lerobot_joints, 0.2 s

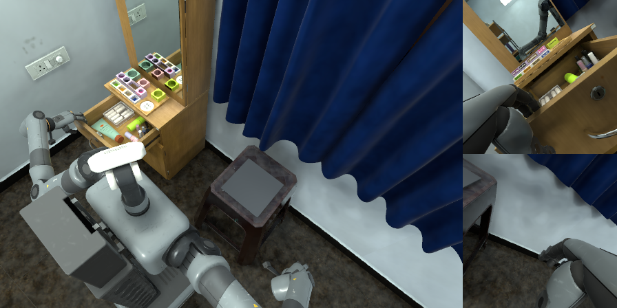R joints 38 127 -83 125 -139 13 -106, 340 -468 132, 0 0 -100, 97 -25 -1, 96, tips 17 -13 122, 29 106 123, 6 107 125, -18 107 121. L joints -41 28 62 89 100 -67 -69, 152 695 99, 35 4 -94, -93 -7 -35, 49, tips 17 -17 124, 27 -82 125, 6 -82 126, -13 -40 67. Torso joints 413. Base. Camera -47 -331 1365, 43 28 -86, 68 -72 11
{"right_j1.pos": 38.0, "right_j2.pos": 126.5, "right_j3.pos": -83.3, "right_j4.pos": 124.8, "right_j5.pos": -138.7, "right_j6.pos": 12.8, "right_j7.pos": -105.8, "right_grip.pos": 100, "right_thumb_x.pos": 16.8, "right_thumb_y.pos": -12.7, "right_thumb_z.pos": 121.9, "right_index_x.pos": 29.1, "right_index_y.pos": 106.0, "right_index_z.pos": 123.5, "right_middle_x.pos": 5.6, "right_middle_y.pos": 107.0, "right_middle_z.pos": 124.6, "right_ring_x.pos": -18.0, "right_ring_y.pos": 106.8, "right_ring_z.pos": 121.1, "left_j1.pos": -40.6, "left_j2.pos": 27.6, "left_j3.pos": 62.3, "left_j4.pos": 89.0, "left_j5.pos": 100.3, "left_j6.pos": -66.6, "left_j7.pos": -69.1, "left_grip.pos": 51, "left_thumb_x.pos": 16.7, "left_thumb_y.pos": -17.0, "left_thumb_z.pos": 123.6, "left_index_x.pos": 26.8, "left_index_y.pos": -82.4, "left_index_z.pos": 125.0, "left_middle_x.pos": 5.6, "left_middle_y.pos": -82.1, "left_middle_z.pos": 125.8, "left_ring_x.pos": -13.1, "left_ring_y.pos": -40.1, "left_ring_z.pos": 66.9, "t1.pos": 413.4, "forward.pos": 0.0, "left.pos": 0.0, "turn_left.pos": 0.0}

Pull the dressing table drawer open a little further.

{"right_j1.pos": 38.3, "right_j2.pos": 126.7, "right_j3.pos": -83.7, "right_j4.pos": 125.1, "right_j5.pos": -139.2, "right_j6.pos": 12.8, "right_j7.pos": -105.3, "right_grip.pos": 100, "right_thumb_x.pos": 16.8, "right_thumb_y.pos": -12.7, "right_thumb_z.pos": 121.9, "right_index_x.pos": 29.1, "right_index_y.pos": 105.9, "right_index_z.pos": 123.5, "right_middle_x.pos": 5.6, "right_middle_y.pos": 107.0, "right_middle_z.pos": 124.6, "right_ring_x.pos": -18.0, "right_ring_y.pos": 106.8, "right_ring_z.pos": 121.1, "left_j1.pos": -41.7, "left_j2.pos": 26.7, "left_j3.pos": 63.8, "left_j4.pos": 88.3, "left_j5.pos": 101.5, "left_j6.pos": -68.2, "left_j7.pos": -70.8, "left_grip.pos": 33, "left_thumb_x.pos": 16.8, "left_thumb_y.pos": -17.6, "left_thumb_z.pos": 123.6, "left_index_x.pos": 25.8, "left_index_y.pos": -67.9, "left_index_z.pos": 123.5, "left_middle_x.pos": 5.6, "left_middle_y.pos": -69.8, "left_middle_z.pos": 122.8, "left_ring_x.pos": -13.1, "left_ring_y.pos": -40.5, "left_ring_z.pos": 66.7, "t1.pos": 413.4, "forward.pos": 0.0, "left.pos": 0.0, "turn_left.pos": 0.0}
